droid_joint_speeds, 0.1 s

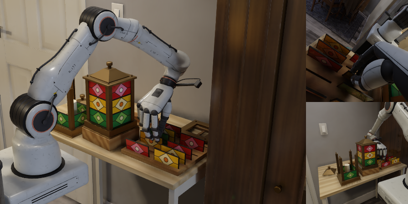R joints 6 39 86 -46 117 132, 521 -96 64, -6 -1 -100, -99 -9 6, 0, tips 21 56 176, 33 76 178, 9 77 178, -14 57 91, -30 56 82. Torso joints 477. Base. Camera -649 -1172 850, 68 63 -38, 69 -73 1

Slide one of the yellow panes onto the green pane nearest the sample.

[0.00, -0.03, -0.01, -0.03, 0.06, -0.04, 1.00, 0.000, 0.000, 0.000, 0.000, 0.000, 0.000, 0.000, 0.000, 0.000, 0.001, 0.000, -0.023, 0.005, 0.005, -0.018, 0.000, 0.000, 0.000, 0.00]
